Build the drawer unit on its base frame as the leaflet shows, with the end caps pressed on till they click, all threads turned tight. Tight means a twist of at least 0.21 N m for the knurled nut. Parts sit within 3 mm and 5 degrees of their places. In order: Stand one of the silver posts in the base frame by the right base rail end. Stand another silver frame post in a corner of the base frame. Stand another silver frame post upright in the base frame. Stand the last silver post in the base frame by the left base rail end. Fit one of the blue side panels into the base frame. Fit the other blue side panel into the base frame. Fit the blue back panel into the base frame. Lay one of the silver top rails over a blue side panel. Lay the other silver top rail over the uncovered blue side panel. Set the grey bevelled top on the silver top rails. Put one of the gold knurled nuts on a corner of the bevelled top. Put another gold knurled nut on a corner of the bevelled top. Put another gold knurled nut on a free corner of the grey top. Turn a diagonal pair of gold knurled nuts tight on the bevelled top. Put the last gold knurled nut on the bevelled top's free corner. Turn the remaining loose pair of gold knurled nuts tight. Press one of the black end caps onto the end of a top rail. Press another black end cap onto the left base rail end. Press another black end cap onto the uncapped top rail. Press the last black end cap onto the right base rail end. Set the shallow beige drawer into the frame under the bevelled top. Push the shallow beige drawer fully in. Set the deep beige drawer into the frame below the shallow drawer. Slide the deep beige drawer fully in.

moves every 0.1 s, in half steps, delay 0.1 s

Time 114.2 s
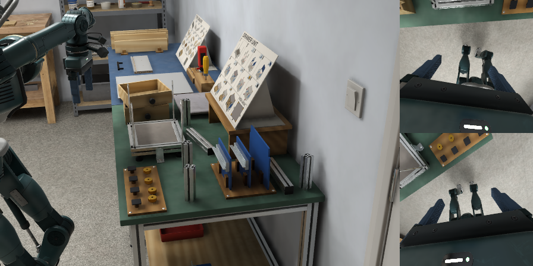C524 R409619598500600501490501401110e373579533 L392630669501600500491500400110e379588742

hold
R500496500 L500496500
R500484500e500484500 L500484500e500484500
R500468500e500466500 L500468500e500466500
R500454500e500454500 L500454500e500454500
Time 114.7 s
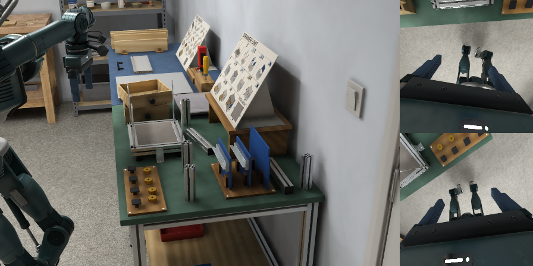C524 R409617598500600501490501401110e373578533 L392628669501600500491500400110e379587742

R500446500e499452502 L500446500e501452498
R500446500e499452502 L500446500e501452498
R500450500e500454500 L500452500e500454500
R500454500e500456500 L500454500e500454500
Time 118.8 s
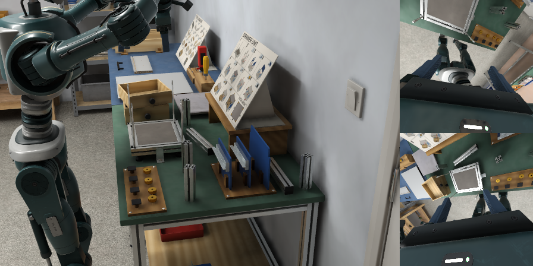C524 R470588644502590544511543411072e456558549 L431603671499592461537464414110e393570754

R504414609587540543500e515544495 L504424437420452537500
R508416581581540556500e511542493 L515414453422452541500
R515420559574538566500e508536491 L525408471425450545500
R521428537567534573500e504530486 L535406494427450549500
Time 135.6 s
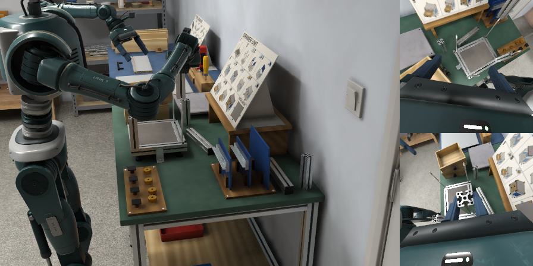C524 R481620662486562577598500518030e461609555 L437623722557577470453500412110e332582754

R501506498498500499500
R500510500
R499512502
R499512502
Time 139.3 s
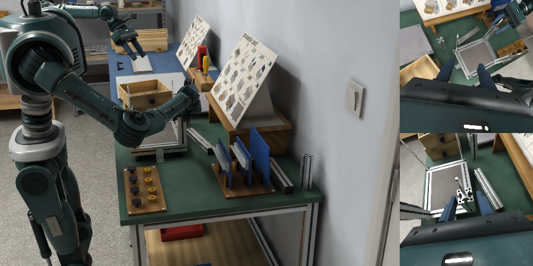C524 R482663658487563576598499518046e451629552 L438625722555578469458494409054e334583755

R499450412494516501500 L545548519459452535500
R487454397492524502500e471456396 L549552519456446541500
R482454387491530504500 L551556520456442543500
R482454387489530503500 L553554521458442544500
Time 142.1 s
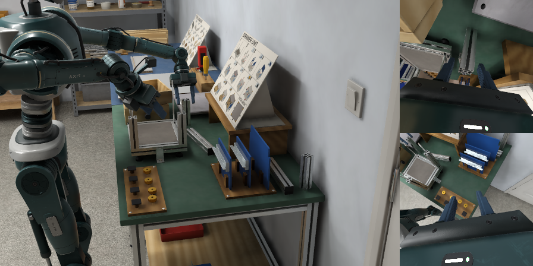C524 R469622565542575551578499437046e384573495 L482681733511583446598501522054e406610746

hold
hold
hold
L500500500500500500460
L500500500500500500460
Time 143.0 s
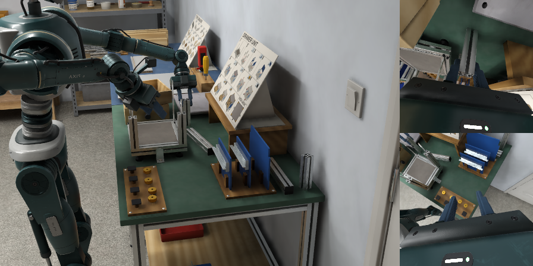C524 R469622565542575551578499437046e384573495 L482682732512583446598501522030e407611745

L500488500
L500466500
L498434496
L492404490e473452532
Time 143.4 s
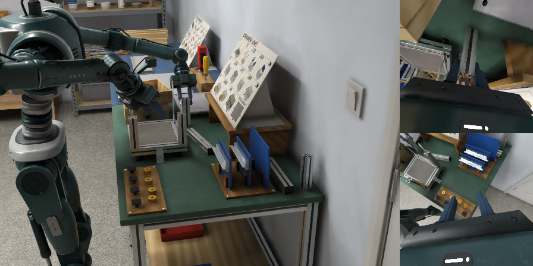C524 R469622565542575551578499437046e384573495 L482680732511583446598501522030e406610746

L487384483e467442534
L485374479499502502500
L485370479
L487370480498502499500
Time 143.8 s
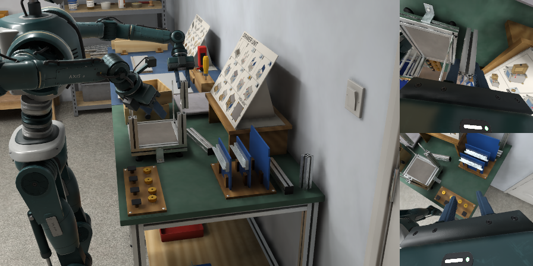C524 R469622565542575551578499437046e384573495 L480657729512583446598500522030e400599752

L487370480498502499500
L485370479
L476388466500502500500e487460509
L463424446500502500500
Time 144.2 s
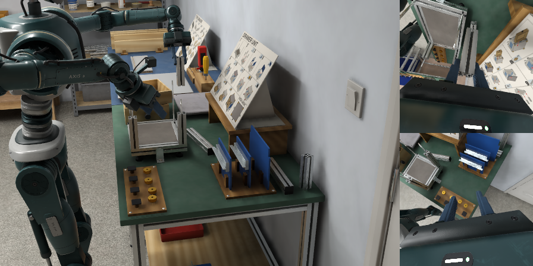C524 R469622565542575551578499437046e384573495 L478630725512583445598500521030e396591755

L460468444
L471508460
L487522480
L497516493
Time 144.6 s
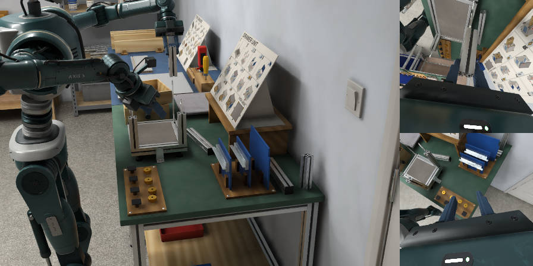C524 R469622565542575551578499437046e384573496 L471621715512583446598499520030e391588757

hold
L500500500500502500500
hold
hold
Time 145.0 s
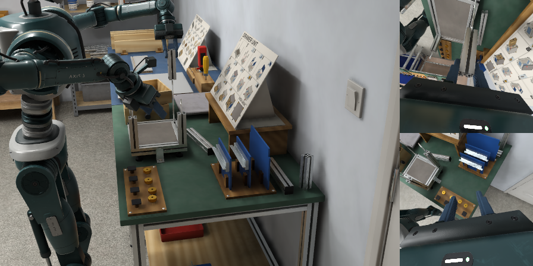C524 R469622565542575551578499437046e384573496 L470623715511583445598500520030e391588757

L500502500
L500506500
L500510500
L500512500
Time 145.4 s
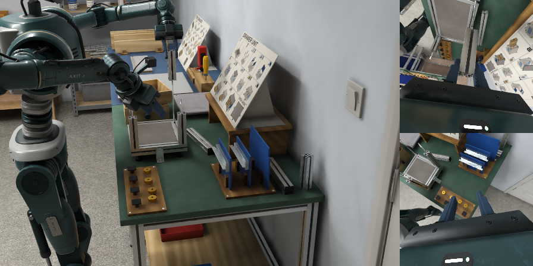C524 R469622565542575551578499437046e384573495 L470624714511583445598500520030e391589757

L500512500
L500512500
L500508500
hold
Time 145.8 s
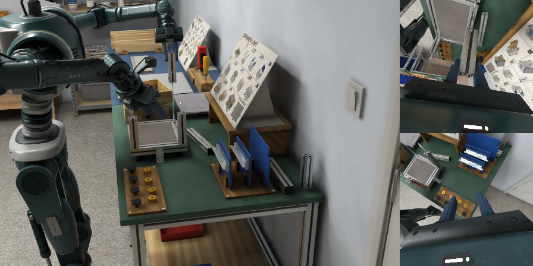C524 R469622565542575551578499437046e384573495 L470626714511583445598500519030e391590757

hold
L500522500
L500548500
L499574502
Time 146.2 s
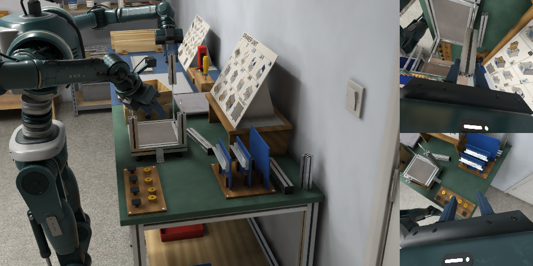C524 R469622565542575551578499437046e384573495 L470630714511583445598500519030e391590757

L499584502
L500590500e501522498
L502590501500498500500e507518497
L502590501e505522496
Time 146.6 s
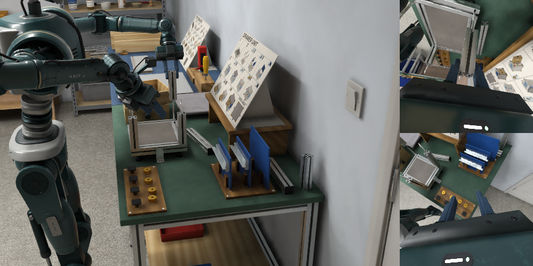C524 R469622565542575551578499437046e384573495 L470647714511583445598500519030e390595757

L500586500e509528494
L500574500
L499556502
L500538500
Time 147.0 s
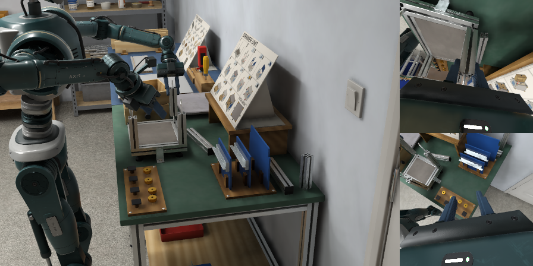C524 R469622565542575551578499437046e384573496 L470664715511583445598500520030e391600756

L500524500
L500510500
hold
hold
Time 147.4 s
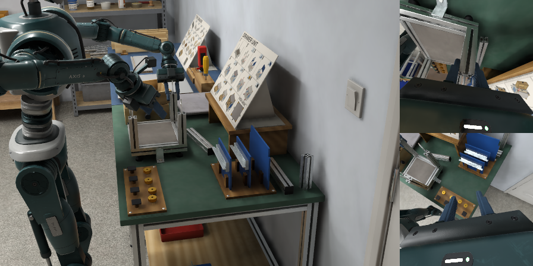C524 R469622565542575551578499437046e384573495 L470668715511583445598500520030e392602755

L500502500500500500516
hold
hold
hold
L498490506
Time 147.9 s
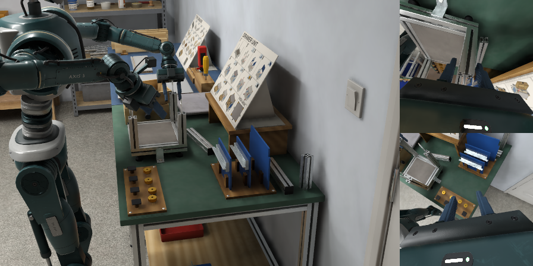C524 R469622565542575551578499437046e384573495 L470669715511583445598500520046e392603755

L495472518
L492452531502504497500
L488436537503508492500
L484432533508522479500
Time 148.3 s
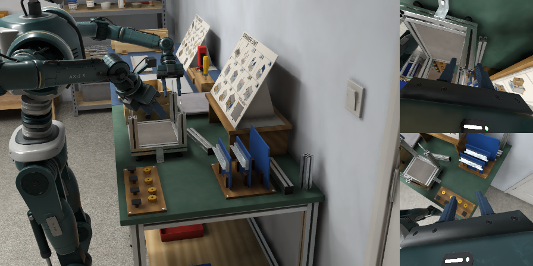C524 R469622565542575551578499437046e384573495 L469664718511583446598499519046e390601756

L478436519515538462500
L473444505519552451500
L474446500522558446500
L474446500524560447500
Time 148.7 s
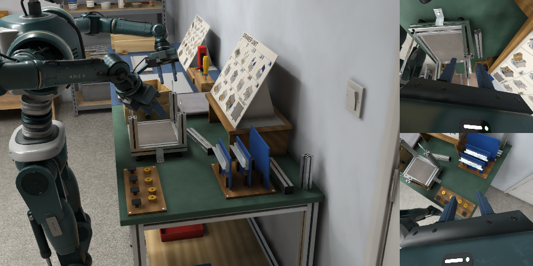C524 R469622565542575551578499437046e384573495 L465650723518584450597475493046e381596760

L474444500526560448500
L474444500529558450500
L472444499531558451500
L472446499534560450500
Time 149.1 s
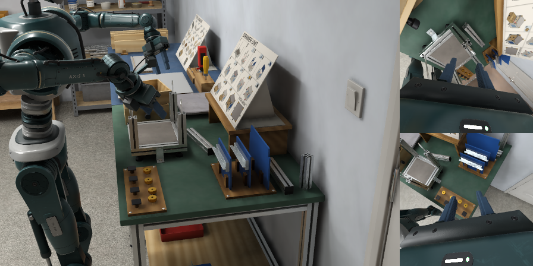C524 R469622565542575551578499437046e384573495 L460638723530584455569449449046e370592761

L471448501535560451500
L467456500537558452500
L461466499539556456500
L453478499543556458500
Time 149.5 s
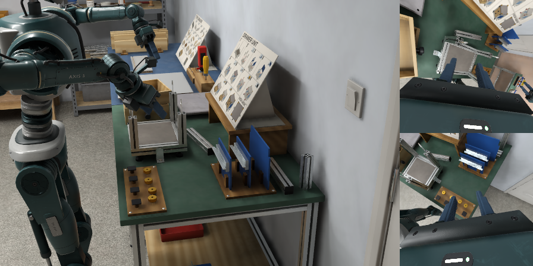C524 R469622565542575551578499437046e384573495 L454628723541583462521450416046e358589761

L446488499546556458500
L446496499543554461500e418488479
L452498498537548467500e429496477
L463498498529536473500
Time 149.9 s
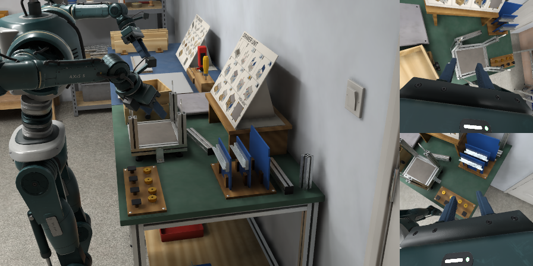C524 R469622565542575551578499437046e384573495 L443624723551580469474480406046e342585758

L472500499522526481500
L484500499514516490500
hold
hold
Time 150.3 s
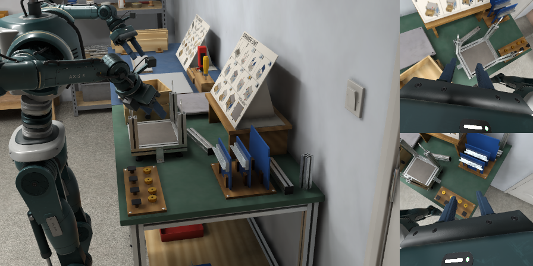C524 R469622565542575551578499437046e384573495 L437624722557577471453501412046e332584754

L500502500500500500500
hold
hold
B499500502
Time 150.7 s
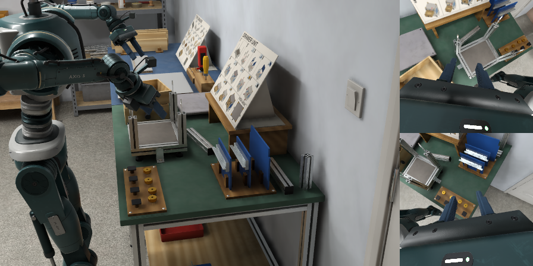C524 R469622565542575551578499437046e384573496 L437624722557577471452502412046e332584754

B498498510
B498496522
B497494535
B495493546
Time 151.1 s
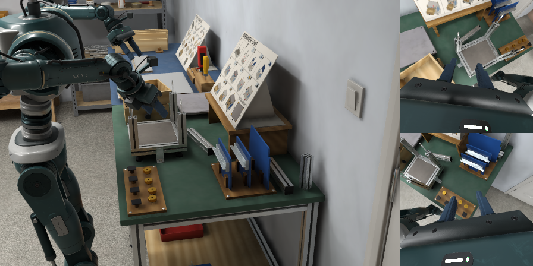C524 R470622567540575552580499440046e387573495 L434624724557577473455502411046e328584752

B494491555
B494489564
B493488570
B493487576
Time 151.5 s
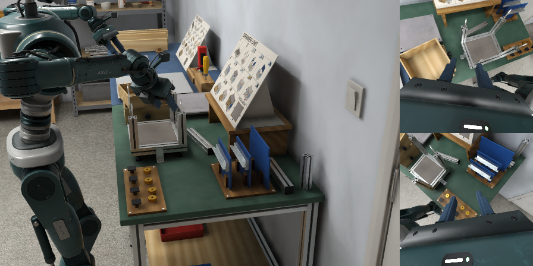C524 R476622580532575557588499452046e406573496 L416624729561577482469502405046e308584741

B492487580
B492486582
B492487581
B493487579
